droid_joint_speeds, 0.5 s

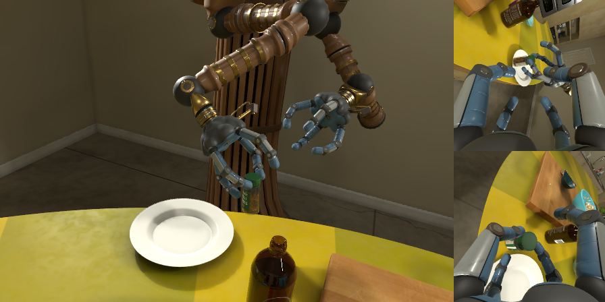R joints -17 102 116 110 -49 -94 -40, 758 -395 176, 69 41 -60, 51 -86 0, 33, tips 0 -27 179, 79 0 179, -2 26 180, -80 0 179. L joints 24 42 -63 110 -124 57 18, 680 -212 238, 31 -87 -39, 56 -16 81, 85, tips 0 53 179, 52 0 179, 0 -52 179, -52 0 179. Torso joints 406. Camera 1403 -746 614, -82 35 -45, 36 93 7

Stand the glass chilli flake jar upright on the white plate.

[0.30, -0.06, -0.02, -0.04, 0.09, 0.03, 0.07, 0.91, 0.000, 0.000, 0.000, 0.000, 0.000, 0.000, 0.000, 0.000, 0.000, 0.000, 0.000, 0.000, -0.31, -0.07, 0.03, -0.26, -0.12, -0.24, 0.19, 0.56, 0.000, 0.000, 0.000, 0.000, 0.000, 0.000, 0.000, 0.000, 0.000, 0.000, 0.000, 0.000, 0.012]
